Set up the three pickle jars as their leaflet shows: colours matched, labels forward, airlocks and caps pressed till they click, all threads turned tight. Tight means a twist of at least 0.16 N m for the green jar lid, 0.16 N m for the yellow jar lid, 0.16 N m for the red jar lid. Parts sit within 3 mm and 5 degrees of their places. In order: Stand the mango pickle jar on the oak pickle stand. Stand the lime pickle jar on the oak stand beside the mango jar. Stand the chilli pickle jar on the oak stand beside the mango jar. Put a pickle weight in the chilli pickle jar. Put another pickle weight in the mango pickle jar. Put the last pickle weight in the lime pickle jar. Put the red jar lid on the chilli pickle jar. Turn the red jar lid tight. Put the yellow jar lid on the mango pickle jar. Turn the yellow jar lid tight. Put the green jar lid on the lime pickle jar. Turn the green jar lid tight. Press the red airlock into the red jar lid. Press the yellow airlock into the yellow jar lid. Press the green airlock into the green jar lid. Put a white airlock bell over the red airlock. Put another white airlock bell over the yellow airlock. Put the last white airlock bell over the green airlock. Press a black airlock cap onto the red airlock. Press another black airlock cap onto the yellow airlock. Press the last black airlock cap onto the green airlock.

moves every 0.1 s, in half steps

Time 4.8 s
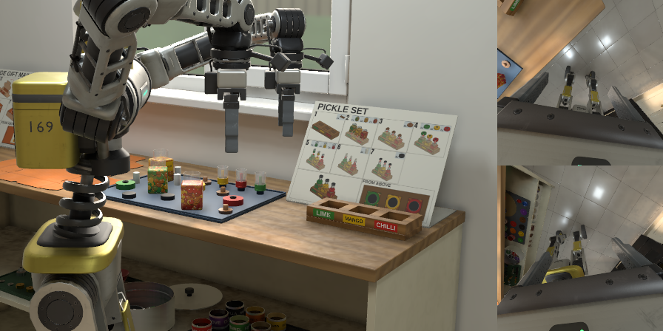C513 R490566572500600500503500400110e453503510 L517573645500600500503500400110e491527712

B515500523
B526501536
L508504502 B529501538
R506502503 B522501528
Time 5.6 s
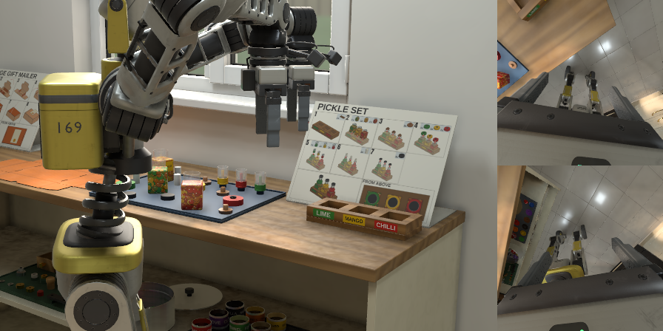C513 R506566582500600500514500401110e477503516 L524572657500600500514500401110e491527721

B503500504
B504500505
B505500507
B506500508
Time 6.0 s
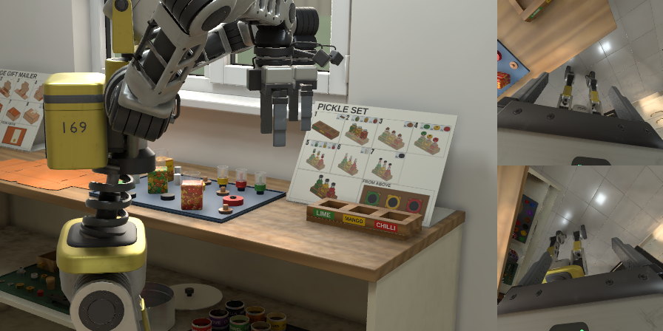C513 R508566584500600500516500401110e480503517 L526572659500600500516500401110e491527722

B507500509
B508500510
B509500511
B509500511
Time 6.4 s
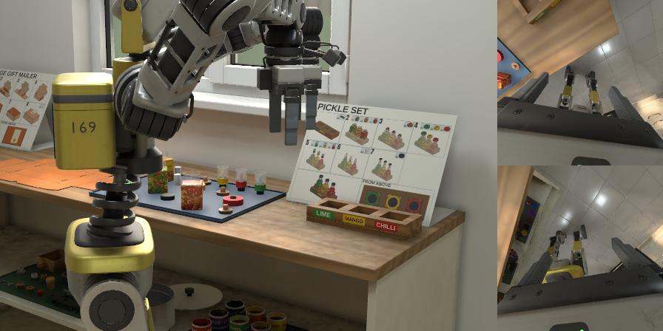C513 R513566587500600500519500402110e486503519 L528573663500600500519500402110e492527724

B509500512
B509500513
B510500513
B511500513
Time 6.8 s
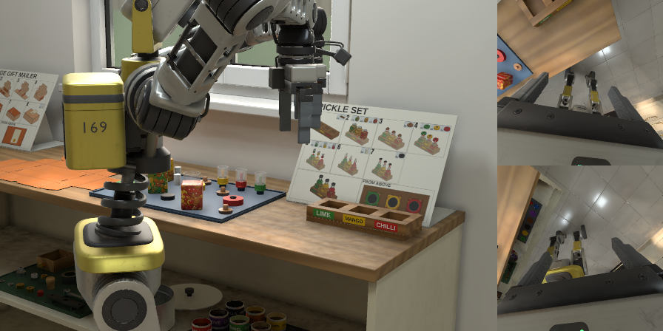C513 R519566591500600500522500403110e494503522 L530573667500600500523500403110e492527727

B511500514
B510500514
B510500514
B511500514
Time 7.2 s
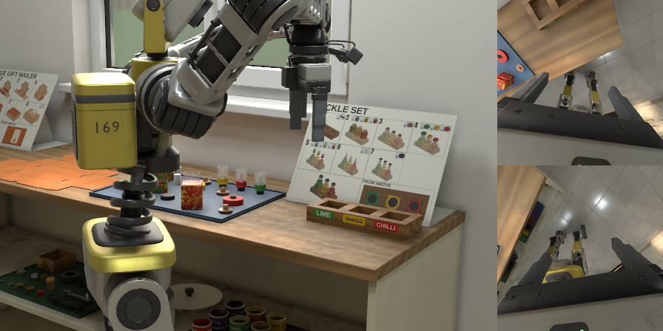C513 R524566595500600500527500404110e503503526 L533572672500600500527500404110e492527730

B511500514
B510501513
B510501513
B510500513
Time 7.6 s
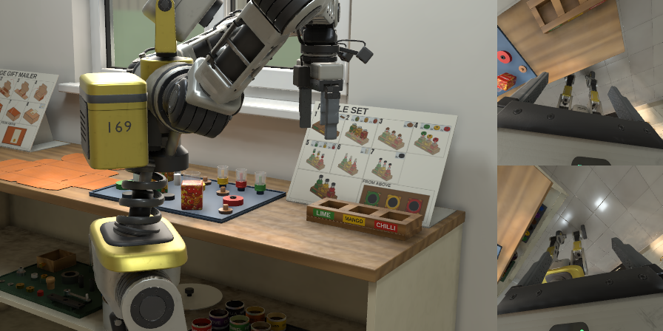C513 R530566600500600500530500405110e511503530 L535572677500600500531500405110e492527734

B509500512
B509500511
B508500511
B508500510
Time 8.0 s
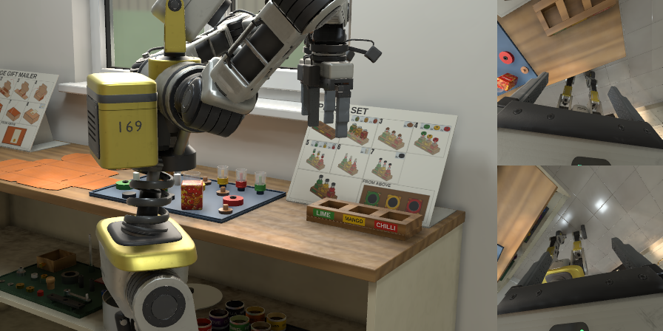C513 R534566604500600500534500406110e519503533 L537573681500600500534500406110e492527736

B507500509
B506500508
B505500507
B504500506
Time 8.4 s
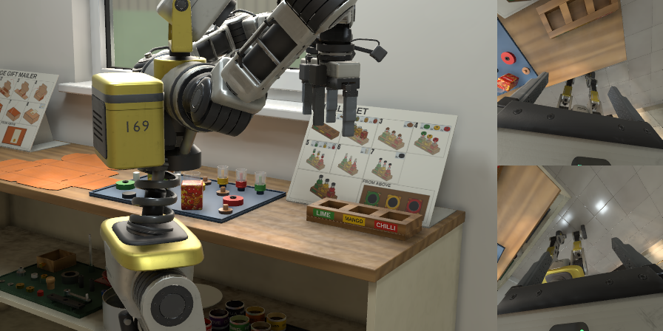C513 R537566607500600500536500407110e523503536 L538573684500600500536500407110e492527738

B504500504
B503500503
B502500502
hold
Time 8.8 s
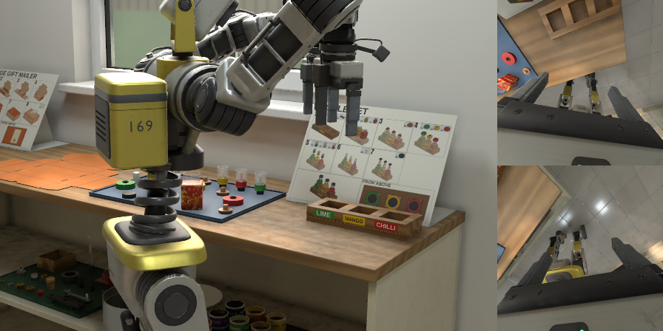C513 R539566608500600500537500407110e526503537 L539573685500600500537500407110e492527739

hold
hold
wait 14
L490502510500500500460
L478506526500498500460
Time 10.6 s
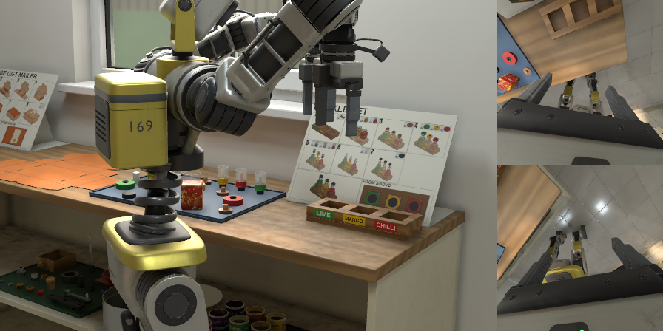C513 R539566608500600500537500407110e526503537 L537573687500600500537500407083e491528740

L460514548500494500464
L442520568500490500500
L428522584500480500500
L422524593500470500500
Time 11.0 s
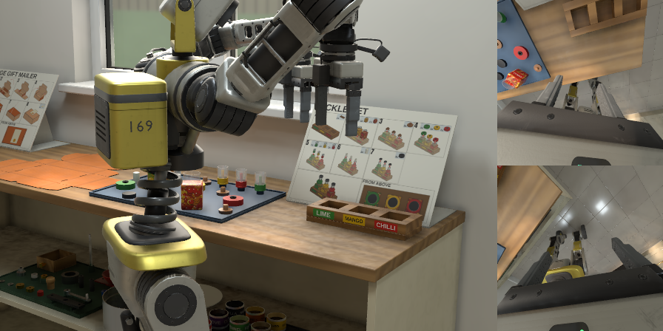C513 R538566608500600500537500407110e526503537 L524577703501600500548500412062e476532750

L418526595501458502500e377528542
L418526595501450502500
L418524595500442500500
L418526595500438500500
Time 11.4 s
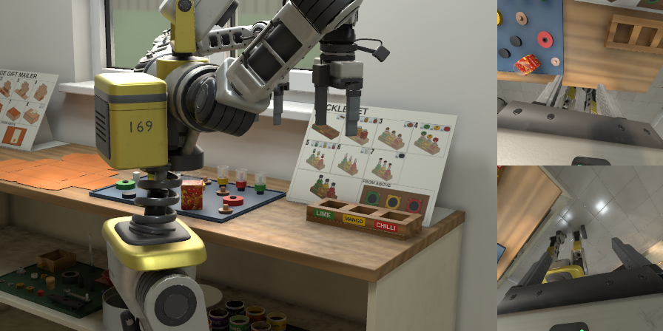C513 R538566608500600500537500407110e526503537 L507583724501600500578499438062e448540758

L418526595501436502500
L418526595501436502500
L419526597501436502500
L419526597500438500500
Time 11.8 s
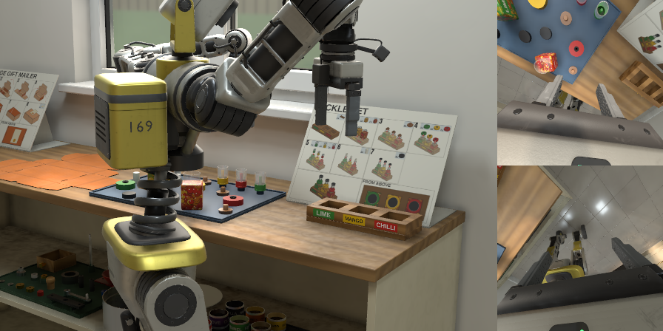C513 R538566608500600500537500407110e526503537 L489589745500600500598500481062e422549754

L419526597500438500500
L418526595501436502500e429530460
L418524595501436502500e445526464
L421524596500436500500e453520467
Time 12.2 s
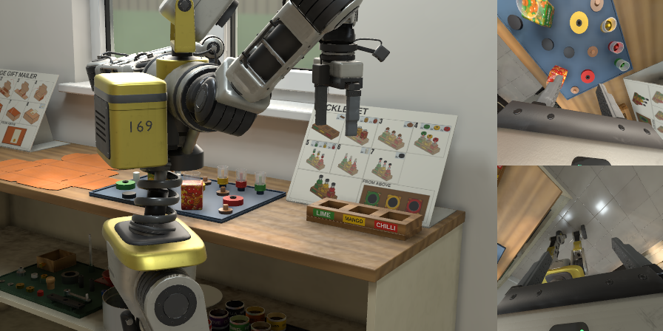C513 R538566608500600500537500407110e526503537 L471594766500600499596500529062e406556746

L419526597500436500500e466514473
L419526597503438501500
L420526598503442501500
L422526597501448502500
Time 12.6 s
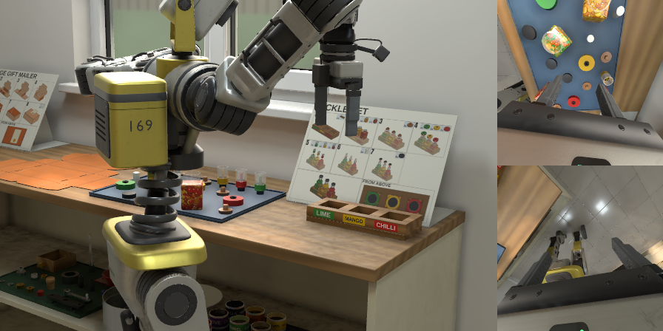C513 R538566608500600500537500407110e526503537 L454600787500600499573500568062e400557741

L422526597500456500500e504502502
L424528596502466499500e513500511
L430528588503478501500e522498518
L440530576503488501500
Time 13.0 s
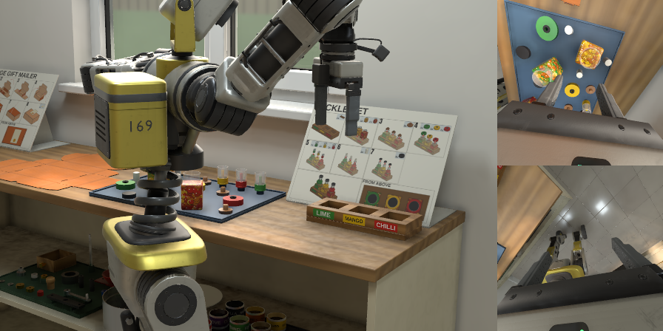C513 R538565608500600500537500407110e526503537 L437607806500600499555501583062e402557743

L462528554
L481522531503500501500
L496510514
L500502504
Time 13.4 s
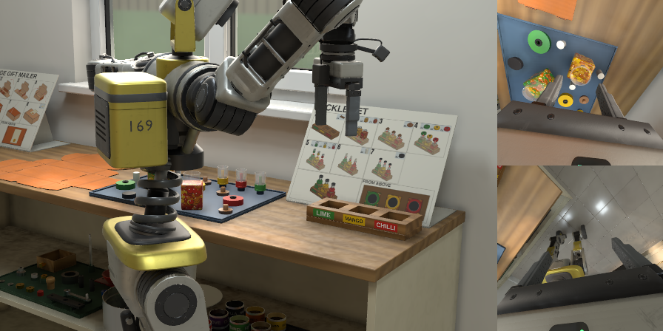C513 R538566608500600500537500407110e526503537 L433611812500600500554500584062e405556746

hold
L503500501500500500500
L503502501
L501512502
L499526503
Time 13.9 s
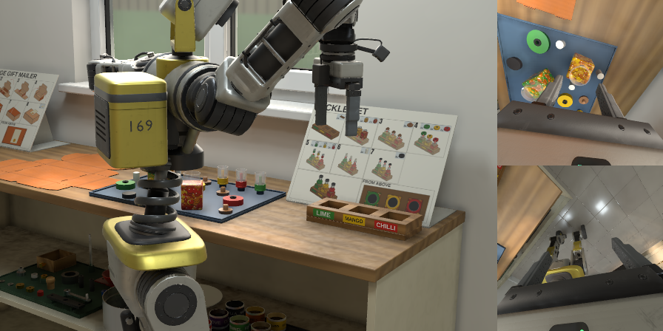C513 R538566608500600500537500407110e526503537 L433612813500600500554500584062e406556746

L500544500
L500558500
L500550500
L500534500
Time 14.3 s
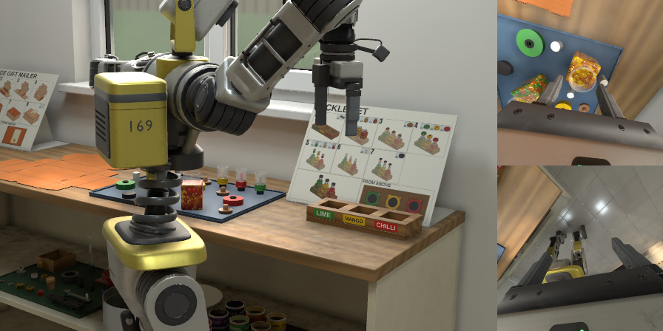C513 R538566608500600500537500407110e526503537 L433622813500600500554500584062e407556747

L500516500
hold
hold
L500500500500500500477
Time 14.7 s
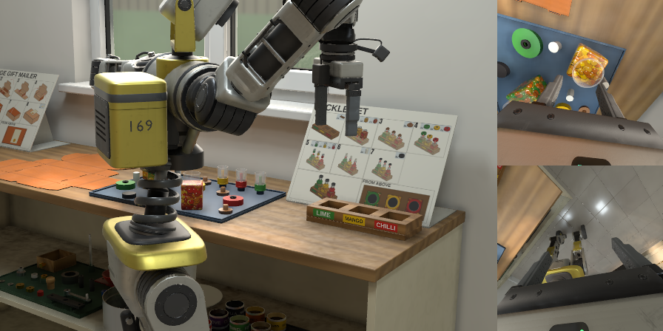C513 R538566608500600500537500407110e526503537 L433624813500600500554500584062e407556747

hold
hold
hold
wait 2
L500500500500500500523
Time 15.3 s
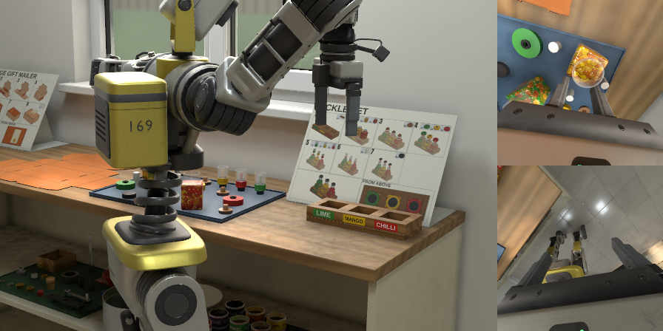C513 R538566608500600500537500407110e526503537 L433624813500600500554500584039e407556747

hold
hold
hold
L500492500
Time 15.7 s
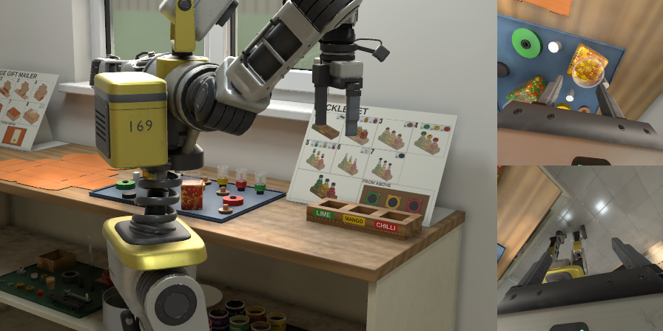C513 R538566608500600500537500407110e526503537 L433624813500600500554500584062e407556747

L500482500e496504498
L500464500e495506496
L500446500
L500444500
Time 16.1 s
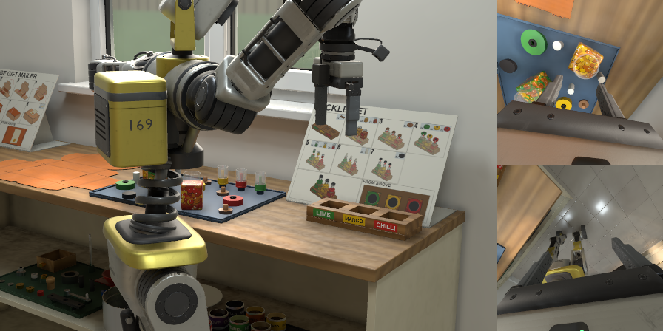C513 R538566608500600500537500407110e526502537 L433615813500600500554500584062e406556746

L500458500
L500474500
hold
hold
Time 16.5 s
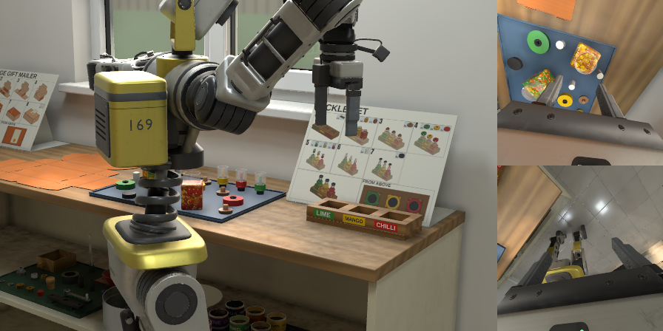C513 R538566608500600500537500407110e526502537 L433610813500600500554500584062e406556746

hold
L494500506500482500500
L488500511500464500500
L484500516500446500500
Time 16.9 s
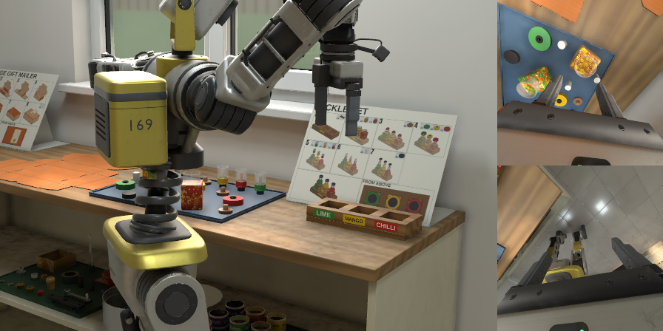C513 R538566608500600500537500407110e526502537 L431610814500600500538500592062e406555746

L482500517500434500500e511502507
L481500515500448500500
L485500513500470500500
L492500509500486500500
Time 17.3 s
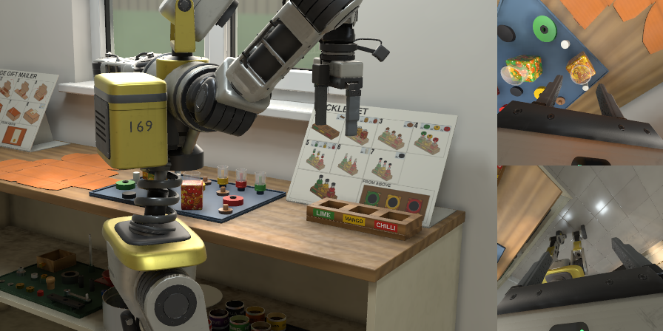C513 R538566608500600500537500407110e526503537 L428610818500600500506500600062e409555748

hold
L498500501
hold
L500502500
L499512498
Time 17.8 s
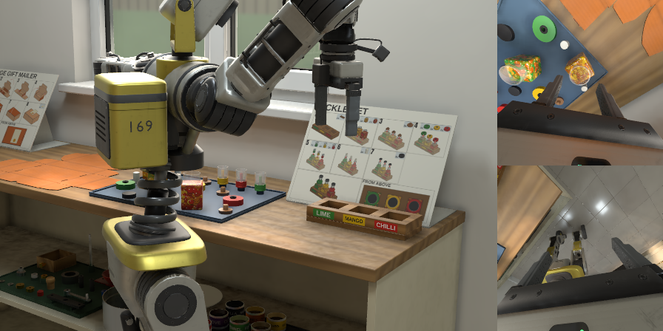C513 R538566608500600500537500407110e526503537 L428611818500600500505500600062e409555748

L499526498
L500546500
L500558500
L500550500
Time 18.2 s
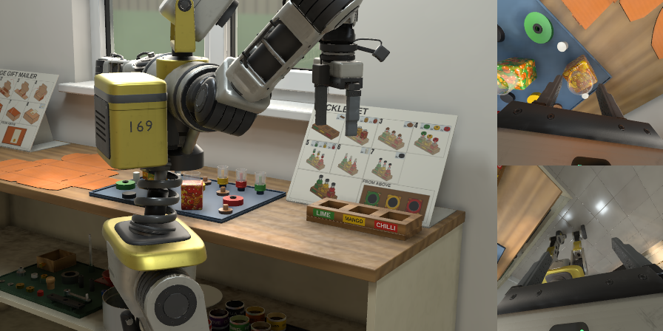C513 R538566608500600500537500407110e526503537 L427621818500600500505500600062e410555749

L500532500
L500516500
hold
hold
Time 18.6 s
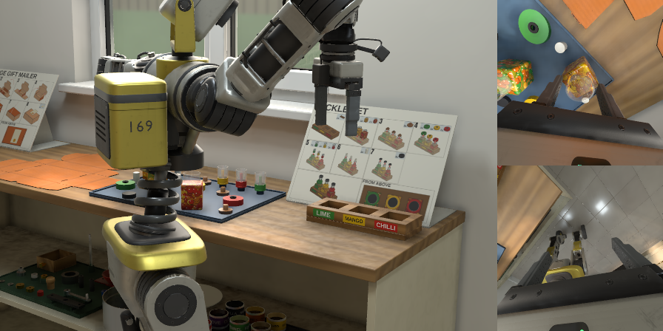C513 R538566608500600500537500407110e526503537 L428624818500600500505500600062e411555749

L500500500500500500477
hold
hold
hold
hold
L500500500500500500493
L500500500500500500504
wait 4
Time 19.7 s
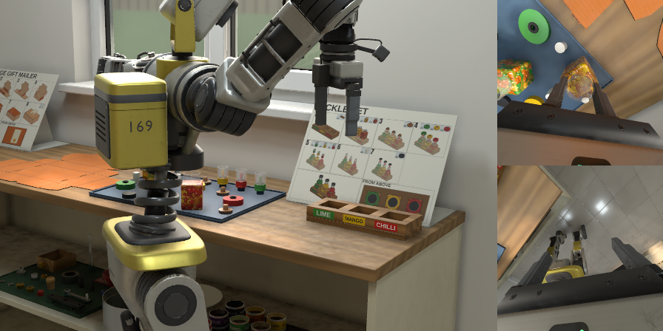C513 R538566608500600500537500407110e526503537 L428624818500600500505500600045e411555749

L500484500
L502466499
L511440491e484506488
L524420482500502500500
